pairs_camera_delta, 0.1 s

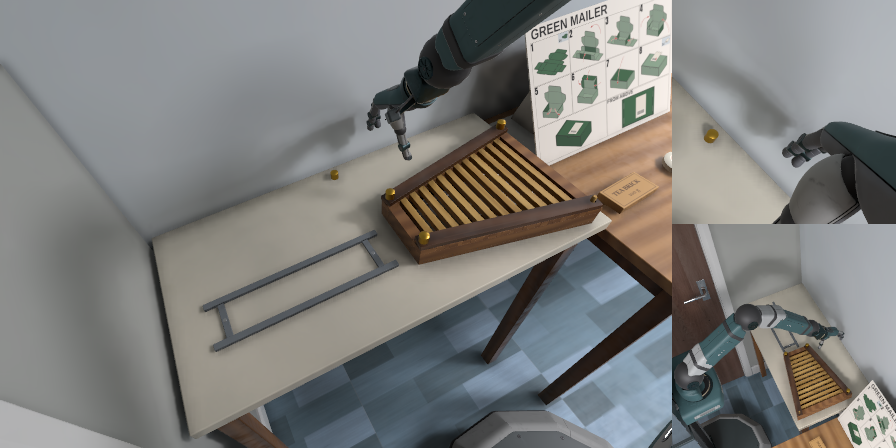R 109 -172 759, 10 62 78, -48 -66 58, 96, tips 15 -12 123, 24 106 124, 6 106 125. Base. Camera 594, -9 -63 -78

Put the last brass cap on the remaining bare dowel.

position x=-46 y=+17 z=-9 rotation rx=-0.3 ry=-2.5 rz=-3.1 thumb thumb_x=+0 thumb_y=+0 thumb_z=+1 index index_x=+0 index_y=+0 index_z=+0 middle middle_x=+0 middle_y=+1 middle_z=+0 | base forward=+0 left=+0 turn_left=+0.0
